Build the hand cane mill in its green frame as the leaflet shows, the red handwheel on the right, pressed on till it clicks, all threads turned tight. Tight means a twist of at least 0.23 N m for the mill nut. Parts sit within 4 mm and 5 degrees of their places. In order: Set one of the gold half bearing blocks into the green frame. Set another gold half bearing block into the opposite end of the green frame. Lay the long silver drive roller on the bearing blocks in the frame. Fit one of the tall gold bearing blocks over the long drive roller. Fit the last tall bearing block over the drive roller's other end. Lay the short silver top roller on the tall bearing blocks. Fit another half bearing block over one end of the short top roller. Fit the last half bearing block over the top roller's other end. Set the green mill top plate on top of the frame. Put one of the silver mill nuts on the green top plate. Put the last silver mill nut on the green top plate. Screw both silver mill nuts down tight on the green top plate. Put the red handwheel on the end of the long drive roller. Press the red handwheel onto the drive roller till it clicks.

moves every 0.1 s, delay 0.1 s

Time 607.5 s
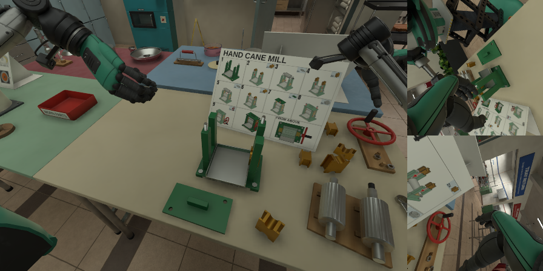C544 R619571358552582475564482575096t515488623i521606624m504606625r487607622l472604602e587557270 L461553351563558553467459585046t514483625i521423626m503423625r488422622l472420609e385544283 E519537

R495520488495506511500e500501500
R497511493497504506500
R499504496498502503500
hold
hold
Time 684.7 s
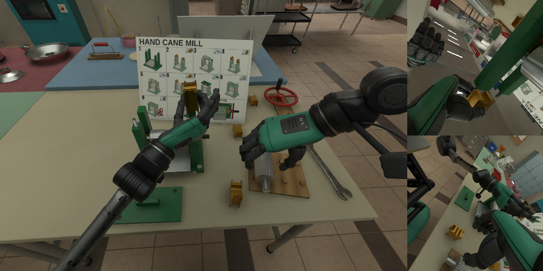C548 R535583304501600507401500511056t515511625i521582625m504582625r488583622l473585610e625540251 L492564340497464593400501497023t519469627i522431628m504433629r487393622l472396602e420603229 E497540

L500503500500498504500
L499505499500497505500
L499506499500497506500
L499508499500498505500
L500511499
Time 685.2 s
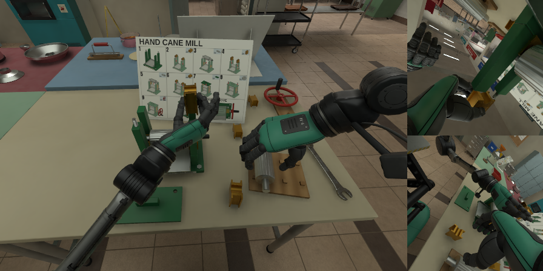C548 R535583304501600507401500511056t515511625i521582625m504582625r488583622l473585610e625540251 L492566339496464593400495494023t519469627i522431628m504433629r487393622l472396602e420604228 E497540

L500509499
L500504500
L500499500
hold
hold
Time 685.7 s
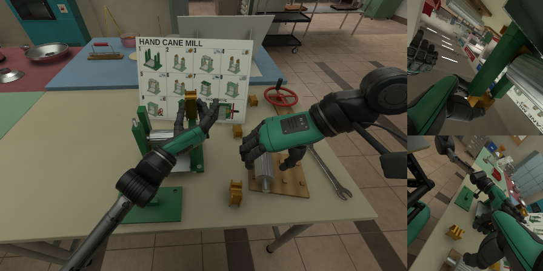C548 R535583304501600507401500511056t515511625i521582625m504582625r488583622l473585610e625540251 L492570339496464593401492493023t519469627i522431628m504433629r487393622l472396602e420604227 E497540

hold
hold
L500498500
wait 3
L500504499500499501500
L500511499501498502500
L500517500
L500518500500499501500
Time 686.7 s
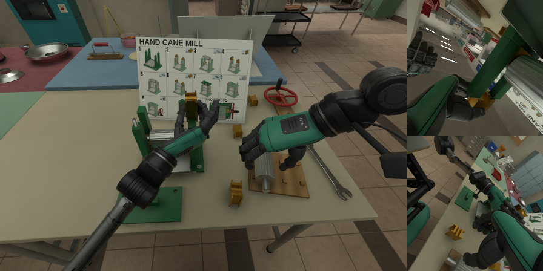C548 R535583304501600507401500511056t515511625i521582625m504582625r488583622l473585610e625540251 L492572339496464593401491492023t519469627i522431628m504433629r487393622l472396602e421604226 E497540

L500513500496499500500
L500507499493499499500
L500502499491499499500
L500501499490499499500
L500500499490499499500e501501503
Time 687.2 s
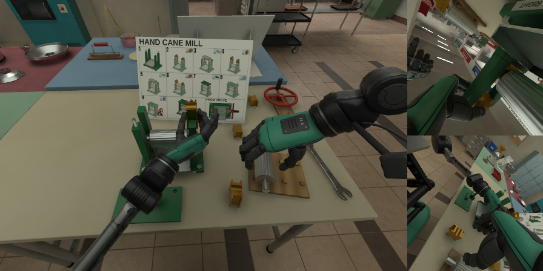C548 R535583304501600507401500511056t515511625i521582625m504582625r488583622l473585610e625540251 L492579340494471596401490491022t519469627i522431628m504433629r487393622l472396602e423605224 E497540

L500500499490499499500
L500500499490499499500
L501500499490499499500
L501501499490499499500
L500500500490499499500
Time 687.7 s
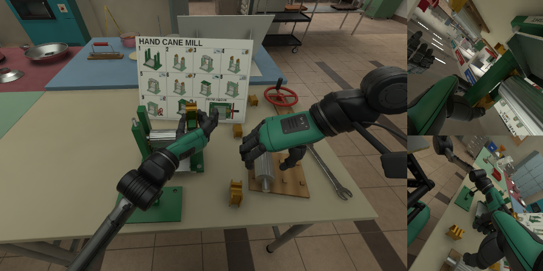C548 R535583304501600507401500511056t515511625i521582625m504582625r488583622l473585610e625540251 L492579340492488599401491491022t519469627i522431628m504433629r487393622l472396602e423605226 E497540

L500499500490499499500
L500499500489499499500e507501506
L500500500489499499500
L500500500490499499500
L500500500490498499500
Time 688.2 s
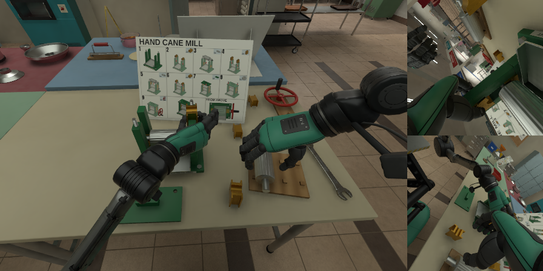C548 R535583304501600507401500511056t515511625i521582625m504582625r488583622l473585610e625540251 L492581340491505599401490492022t519469627i522431628m504433629r487393622l472396602e425605229 E497540

L500500500490498499500
L500500500490499499500
L500503500490499499500
L500511500493499499500
L500520500496499500500
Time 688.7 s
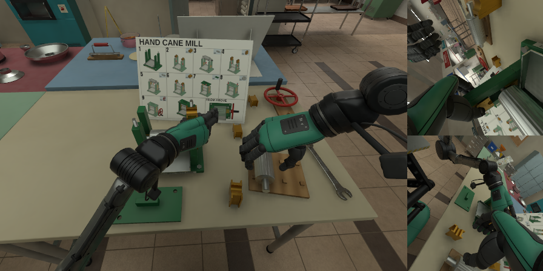C548 R535583304501600507401500511056t515511625i521582625m504582625r488583622l473585610e625540251 L492582340490522597401490492023t519470627i522431628m504433629r487393622l472396602e427605234 E497540

L500522499
L500517499
L500509499
hold
hold
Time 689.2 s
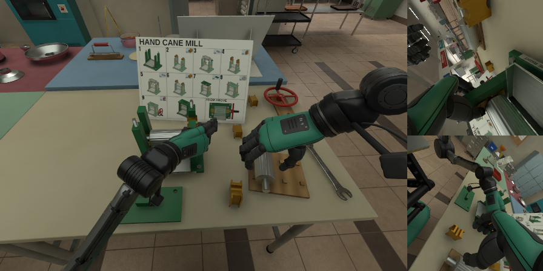C548 R535583304501600507401500511056t515511625i521582625m504582625r488583622l473585610e625540251 L492591340489525596401490491023t519470627i522431628m504433629r487393622l472396602e427605231 E497540

L500500499t496495498i499515496m501513496
L500498499t498498499i500505499m500504499
L499490500t500499500i500499500m500499500
L498479500t501498500i500497500m500497500
L499468500t501499500i500497500m500497500e507500515
